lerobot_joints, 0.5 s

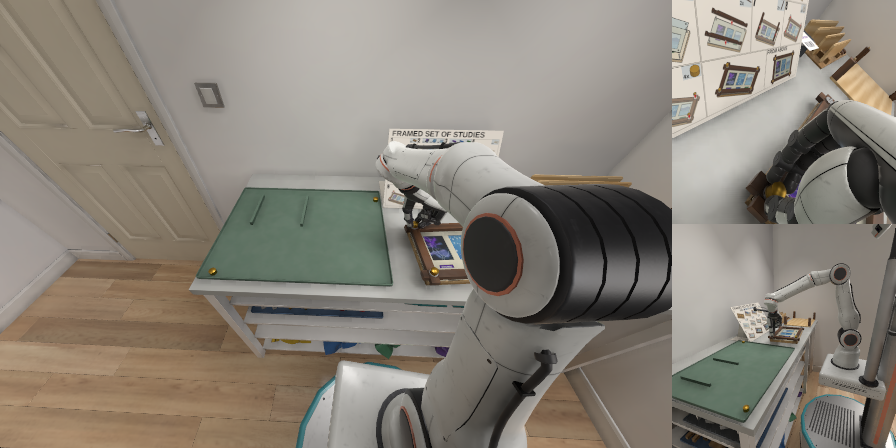R joints -11 9 107 -62 74 76, 603 -23 68, -1 0 -100, 39 -92 0, 12, tips 21 49 176, 34 83 178, 9 82 178, -14 57 90, -30 56 81. Torso joints 340. Base. Camera 22 168 609, 70 10 -71, 15 -99 0
{"j1.pos": -11.0, "j2.pos": 9.1, "j3.pos": 106.7, "j4.pos": -62.2, "j5.pos": 74.1, "j6.pos": 76.4, "grip.pos": 9, "thumb_x.pos": 21.4, "thumb_y.pos": 49.4, "thumb_z.pos": 176.3, "index_x.pos": 33.9, "index_y.pos": 82.5, "index_z.pos": 177.8, "middle_x.pos": 9.1, "middle_y.pos": 82.3, "middle_z.pos": 177.6, "ring_x.pos": -13.7, "ring_y.pos": 57.4, "ring_z.pos": 90.5, "little_x.pos": -29.8, "little_y.pos": 56.2, "little_z.pos": 80.9, "t1.pos": 339.9, "forward.pos": 0.0, "left.pos": 0.0, "turn_left.pos": 0.0}

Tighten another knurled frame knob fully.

{"j1.pos": -11.0, "j2.pos": 23.9, "j3.pos": 86.8, "j4.pos": -67.1, "j5.pos": 109.7, "j6.pos": 90.2, "grip.pos": 0, "thumb_x.pos": 23.4, "thumb_y.pos": 71.6, "thumb_z.pos": 168.7, "index_x.pos": 32.0, "index_y.pos": 72.3, "index_z.pos": 174.5, "middle_x.pos": 8.0, "middle_y.pos": 71.3, "middle_z.pos": 172.5, "ring_x.pos": -14.6, "ring_y.pos": 58.4, "ring_z.pos": 83.9, "little_x.pos": -29.6, "little_y.pos": 57.8, "little_z.pos": 75.5, "t1.pos": 340.1, "forward.pos": -0.1, "left.pos": 0.1, "turn_left.pos": 0.0}
